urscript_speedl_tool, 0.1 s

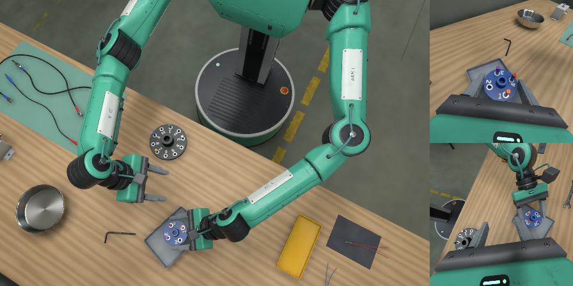R -140 780 136, 61 79 -3, -4 0 -100, 60. L -118 924 19, -80 59 -9, -11 1 99, 74. Camera 1780, 0 95 31, 100 0 0

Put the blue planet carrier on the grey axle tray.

speedl(in_tool([-0.001, 0.000, 0.000, 0.00, 0.00, 0.00]), a=5) # right
rq_move(117) # right
speedl(in_tool([-0.026, -0.001, 0.036, 0.00, 0.00, 0.00]), a=5) # left
rq_move(106) # left
